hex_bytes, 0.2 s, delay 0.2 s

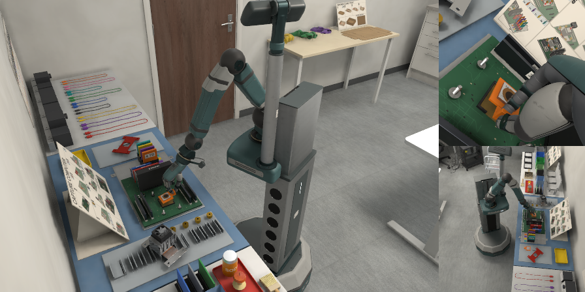R -200 1002 1121, 0 100 0, -87 0 -50, 0, tips 15 40 124, 16 55 125, 6 44 65. Base. Camera 1064, 0 57 82, 100 1 0

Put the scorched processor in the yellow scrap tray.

7FF7FD627800800800FFF80080080080080080080180E7EB800800800
